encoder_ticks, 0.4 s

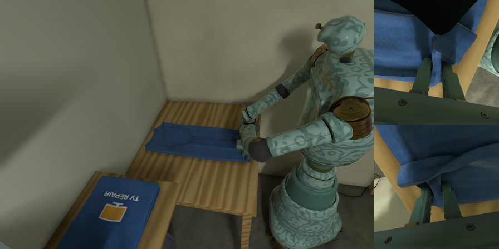R joints 34 20 -58 94 76 -131 13, 385 -136 18, -1 -20 -98, 100 -1 0, 18. L joints 75 18 -113 92 86 -67 13, 386 44 17, 1 -9 -100, -100 -1 -1, 19. Torso joints 400. Base. Camera 370 950 1042, 27 -72 -64, -96 -25 -12
2433,2271,1387,3120,2914,559,2192,18,2897,2247,758,3093,3032,1282,2191,19,400,0,0,2048

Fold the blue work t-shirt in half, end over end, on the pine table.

2440,2264,1388,3101,2907,568,2178,7,2894,2245,761,3074,3039,1286,2172,7,400,0,0,2048
